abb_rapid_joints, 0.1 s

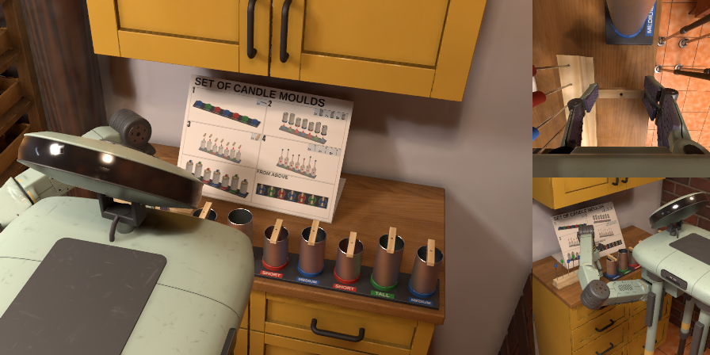R joints -93 105 62 123 55 98 51, 539 120 69, 2 -16 -99, -100 -1 -2, 71. Torso joints 611. Camera -478 -339 1017, 78 16 -60, 22 -97 3
MoveAbsJ [-92.6,104.9,62.1,122.5,54.7,97.6,51.1], vmax, fine, tool0;
g_MoveTo 70.8;
Set_torso [610.6];

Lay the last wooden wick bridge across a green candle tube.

MoveAbsJ [-89.6,110.3,57.6,120.2,49.0,97.6,46.6], vmax, fine, tool0;
g_MoveTo 58.0;
Set_torso [611.4];
